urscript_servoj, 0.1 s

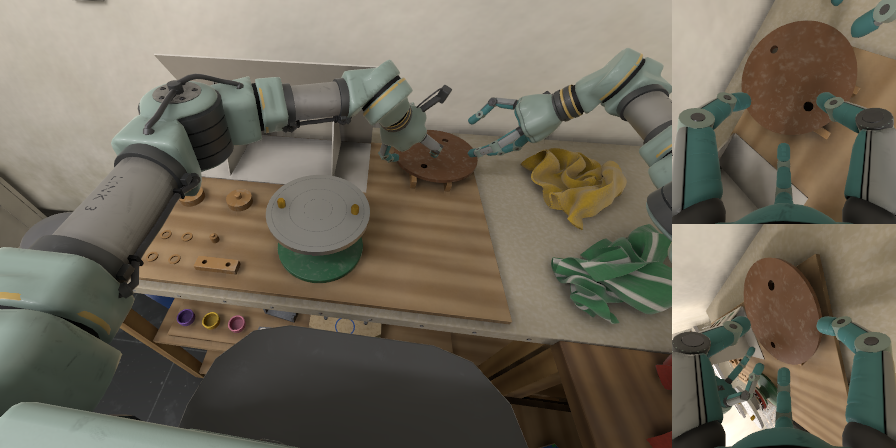R joints 84 30 -72 34 -92 90 -63, 718 -237 961, 26 63 -73, -73 -37 -58, 84, tips 0 -50 146, 43 25 146, -43 25 146. L joints 90 9 -92 74 -132 62 -65, 687 -86 959, 56 -38 -74, -55 -84 1, 83, tips 0 50 147, 43 -25 147, -43 -25 147. Torso joints 328. Base. Head 8 50. Camera 104 9 1358, 63 9 -77, 14 -99 0
servoj([1.4671, 0.5174, -1.2646, 0.5984, -1.6044, 1.5676, -1.0949]) # right
rq_move(104) # right
set_thumb([0.000, -0.050, 0.146]) # right
set_index([0.043, 0.025, 0.146]) # right
set_middle([-0.043, 0.025, 0.146]) # right
servoj([1.5632, 0.1555, -1.6073, 1.2918, -2.3119, 1.0739, -1.1351]) # left
rq_move(106) # left
set_thumb([0.000, 0.050, 0.147]) # left
set_index([0.043, -0.025, 0.147]) # left
set_middle([-0.043, -0.025, 0.147]) # left
set_torso([0.328])
set_base([0.000, 0.000, 0.0000])
set_head([0.1401, 0.8738])

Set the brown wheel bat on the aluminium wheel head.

servoj([1.4448, 0.5200, -1.2587, 0.6076, -1.6001, 1.5473, -1.0939]) # right
set_thumb([0.000, -0.051, 0.146]) # right
set_middle([-0.044, 0.025, 0.146]) # right
servoj([1.5437, 0.1569, -1.6131, 1.2934, -2.3287, 1.0596, -1.1221]) # left
rq_move(105) # left
set_index([0.044, -0.025, 0.146]) # left
set_base([0.000, 0.000, -0.0002])
